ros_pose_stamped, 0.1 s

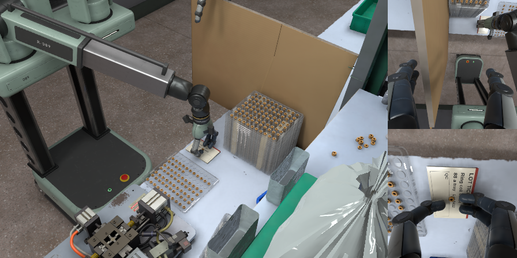R 671 112 8, 10 1 -100, -9 100 0, 22, tips 0 -20 130, 12 19 131, -12 19 131. L 523 323 425, 0 0 -100, 0 -100 0, 126, tips 0 75 145, 12 -74 147, -12 -74 147. Camera 1249 -600 1034, -47 53 -71, 75 66 -1
right_pose: {position: {x: 0.6715, y: 0.1115, z: 0.0085}, orientation: {x: -0.044, y: 0.998, z: 0.001, w: 0.050}}
right_gripper: {position: 0.0224}
right_thumb: {thumb_x: 0.0000, thumb_y: -0.0204, thumb_z: 0.1296}
right_index: {index_x: 0.0115, index_y: 0.0192, index_z: 0.1308}
right_middle: {middle_x: -0.0115, middle_y: 0.0190, middle_z: 0.1309}
left_pose: {position: {x: 0.5226, y: 0.3232, z: 0.4250}, orientation: {x: 1.000, y: 0.000, z: 0.000, w: 0.000}}
left_gripper: {position: 0.1261}
left_thumb: {thumb_x: 0.0000, thumb_y: 0.0752, thumb_z: 0.1454}
left_index: {index_x: 0.0115, index_y: -0.0741, index_z: 0.1465}
left_middle: {middle_x: -0.0115, middle_y: -0.0741, middle_z: 0.1465}

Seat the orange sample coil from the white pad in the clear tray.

right_pose: {position: {x: 0.6721, y: 0.1121, z: 0.0057}, orientation: {x: -0.044, y: 0.998, z: 0.002, w: 0.050}}
right_gripper: {position: 0.0221}
right_thumb: {thumb_x: 0.0000, thumb_y: -0.0200, thumb_z: 0.1291}
right_index: {index_x: 0.0115, index_y: 0.0192, index_z: 0.1311}
right_middle: {middle_x: -0.0115, middle_y: 0.0188, middle_z: 0.1303}
